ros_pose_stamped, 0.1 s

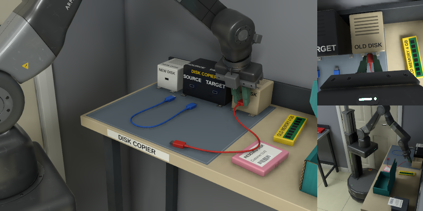R 683 -17 46, 35 13 -93, 33 -95 -1, 17. Camera -3 -680 454, 49 77 -42, 85 -53 0
pose: {position: {x: 0.6834, y: -0.0168, z: 0.0463}, orientation: {x: -0.968, y: -0.162, z: -0.189, w: 0.035}}
gripper: {position: 0.0168}

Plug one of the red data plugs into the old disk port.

pose: {position: {x: 0.6918, y: -0.0142, z: 0.0467}, orientation: {x: -0.967, y: -0.161, z: -0.196, w: 0.035}}
gripper: {position: 0.0000}
